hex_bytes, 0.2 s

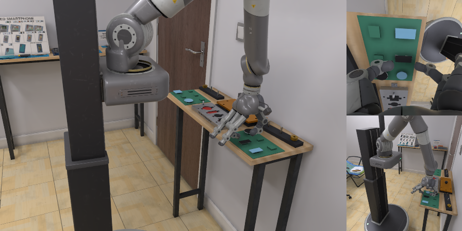R 287 541 1052, 0 100 0, -91 0 -42, 48, tips 0 -37 158, 30 124 157, 0 34 160, -30 125 157. Base. Camera 1427, 1 40 91, 100 -3 0

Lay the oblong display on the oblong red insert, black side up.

8057FC811800800800AF6800800800800800800800800800800800800800800800
